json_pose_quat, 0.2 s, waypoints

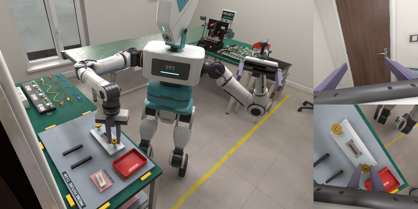R 517 -170 78, 0 0 -100, -21 98 0, 27. L 371 363 405, 98 -20 -7, -19 -98 2, 128. Base. Camera 1069 112 716, -80 -15 -58, -23 97 7
{"right": {"position": [0.517, -0.170, 0.078], "rotation": [0.001, 0.104, -0.995, 0.001], "gripper": 0.027}, "left": {"position": [0.371, 0.363, 0.405], "rotation": [0.073, 0.729, -0.066, 0.678], "gripper": 0.128}, "base": [0.000, 0.000, 0.000]}

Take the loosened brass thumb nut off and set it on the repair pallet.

{"right": {"position": [0.517, -0.170, 0.084], "gripper": 0.017}, "left": {"position": [0.370, 0.364, 0.405]}}
